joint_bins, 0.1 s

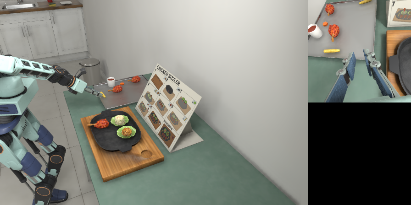R joints 80 62 74 145 -135 20 -118, 456 63 117, 56 47 -68, 64 -77 0, 23. Torso joints 403. Base. Camera 697 -1159 807, 6 85 -53, 100 -7 -1

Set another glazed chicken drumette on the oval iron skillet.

113 135 129 126 125 139 132 43 128 128 128 128
